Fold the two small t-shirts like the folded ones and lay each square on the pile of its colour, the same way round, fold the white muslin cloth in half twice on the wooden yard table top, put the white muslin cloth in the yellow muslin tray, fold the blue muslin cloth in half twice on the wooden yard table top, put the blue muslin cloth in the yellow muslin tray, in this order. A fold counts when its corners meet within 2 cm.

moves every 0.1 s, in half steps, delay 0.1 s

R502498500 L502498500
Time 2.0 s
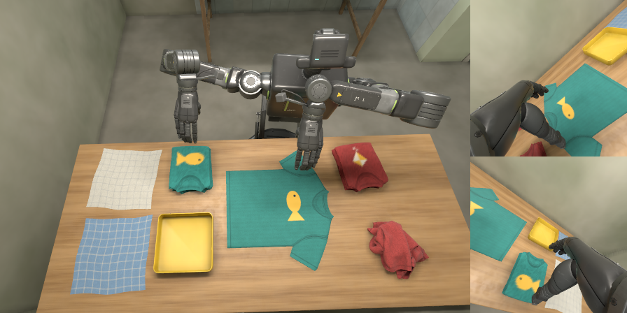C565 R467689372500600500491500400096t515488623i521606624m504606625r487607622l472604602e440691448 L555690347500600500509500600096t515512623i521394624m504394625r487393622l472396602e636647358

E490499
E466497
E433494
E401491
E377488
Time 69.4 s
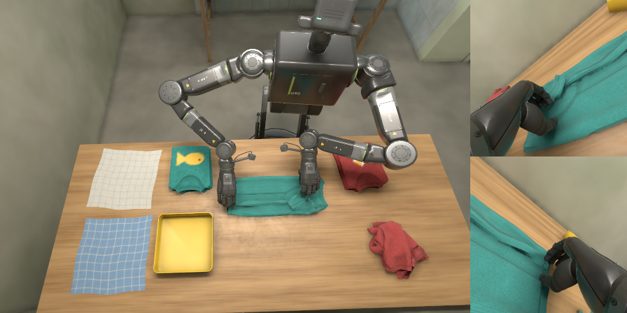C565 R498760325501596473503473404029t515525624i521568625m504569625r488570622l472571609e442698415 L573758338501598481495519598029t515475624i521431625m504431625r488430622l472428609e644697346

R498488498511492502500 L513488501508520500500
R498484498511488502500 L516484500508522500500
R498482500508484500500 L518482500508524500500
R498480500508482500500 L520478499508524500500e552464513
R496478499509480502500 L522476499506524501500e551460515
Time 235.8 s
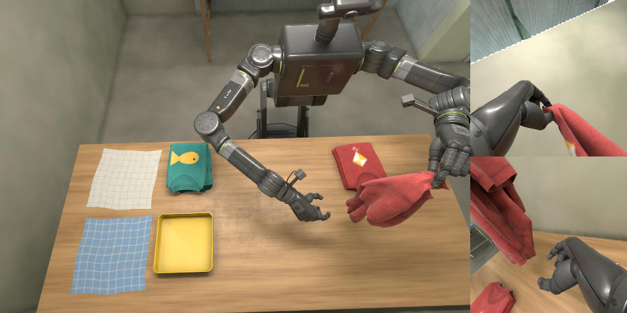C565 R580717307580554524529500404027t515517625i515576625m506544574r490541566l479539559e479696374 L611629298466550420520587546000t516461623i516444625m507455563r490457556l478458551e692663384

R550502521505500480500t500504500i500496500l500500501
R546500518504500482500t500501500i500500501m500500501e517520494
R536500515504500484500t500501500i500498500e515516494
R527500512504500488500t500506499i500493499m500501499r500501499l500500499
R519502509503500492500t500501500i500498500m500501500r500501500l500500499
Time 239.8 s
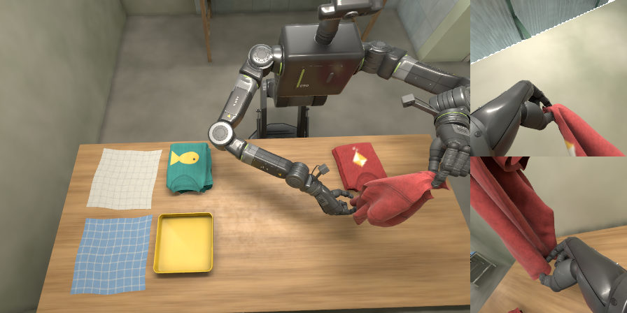C565 R605718310592537511512500401014t515526624i515567625m506543575r490540566l478539559e490703369 L611629298466550420520587546000t516461623i516444625m507455563r490457556l478458551e692663384

Rt501512497i502488497
Ri501493498m500500497r500500497l501500497
Rt500506499i500495499m500500497r500500497
Ri500495499m500500497r500500497l500501498
Rt500506498i501494498m500500497r500500497l500500498
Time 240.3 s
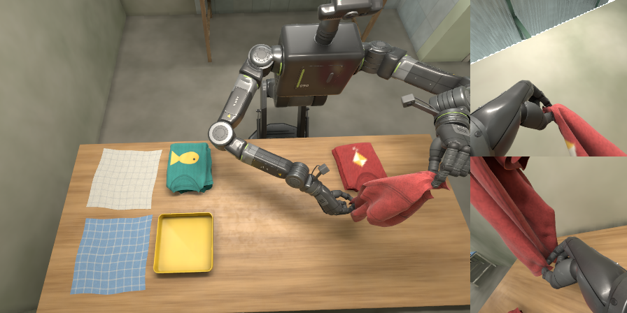C565 R605718310592537511512500401000t516538622i517555623m507543570r490540561l479539555e490702369 L611629298466550420520587546000t516461623i516444625m507455563r490457556l478458551e692663384

Rt500507498i501493498m500500497r500500497l500500498
Rm500500497l500501498
Ri501493498m500500497r500501498l500501498
Rt500508498i501492498m500500497
Rt500509497m500501498r499501499l500501499
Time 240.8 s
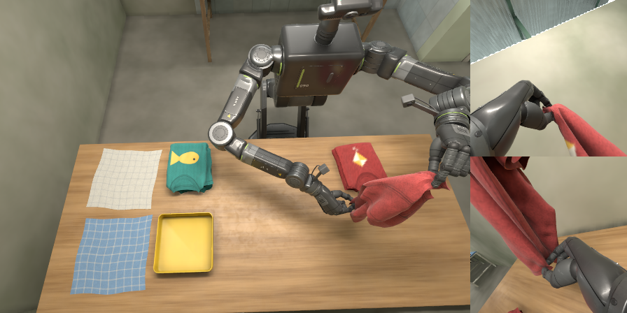C565 R605718310592537511512500401000t516538623i517555623m507544565r491541558l479541552e490702369 L611629298466550420520587546000t516461623i516444625m507455563r490457556l478458551e692663384

Ri501492497m500501498r499501499
Rt501510497i502491497l500501499
Rr500501499
Rr500501499
Rt500511496i501490496r500502499
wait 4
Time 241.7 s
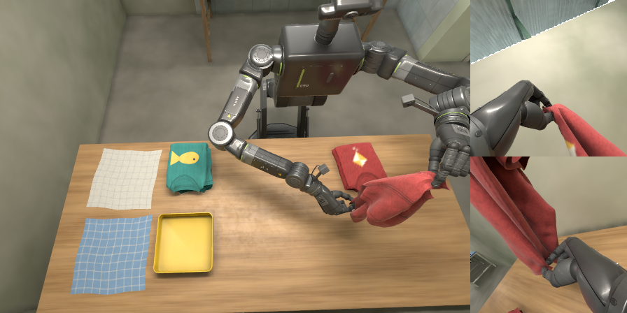C565 R605718310592537511512500401000t516538623i516554624m507545563r490543556l478542551e490703369 L611629298466550420520587546000t516461623i516444625m507455563r490457556l478458551e692663384

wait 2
R486496500500500502500 L498498502
R472494498499500506500 L498500502502500500500
R462494497497500508500 L496502503
R462494499497500508500 L496502503504500499500
R462494499497500508500 L496504503
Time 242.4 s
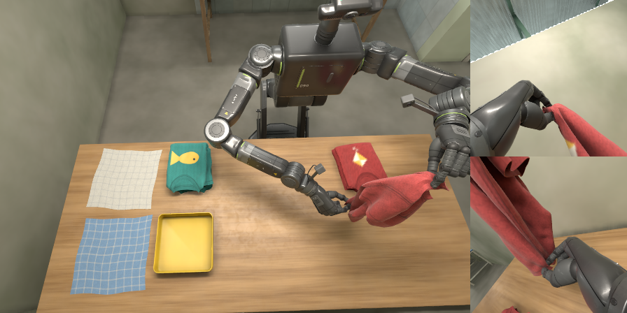C565 R599718309590541511512499401000t516538623i516554624m507545563r490543556l478542551e487699370 L610630298466551421520586547000t516461623i516444625m507455563r490457556l478458551e692663384

R462490497497500508500 L498504502504500501500
R460490497499500510500 L498506502504500501500
R456488496499500510500e477464509 L498506502504498499500
R454486496496500512500e474462513 L496506503504498499500
R452484496494500511500e476468513 L494506503504500499500
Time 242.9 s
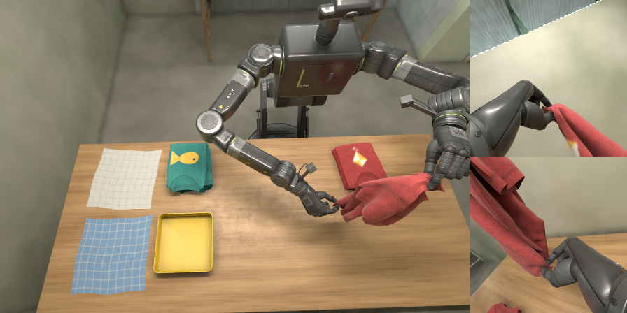C565 R588716308587549509512498401000t516538623i516554624m507545563r490543556l478542551e480691372 L610632298467554423520584551000t516461623i516444625m507455563r490457556l478458551e691662384

R450484495496500512500 L496508503506500499500
R448484497496500514500 L498508502506500499500
R448478495494500513500 L498508502506500501500
R446476495494500515500 L498508502506500501500
R444474495494500515500 L496510501506500499500
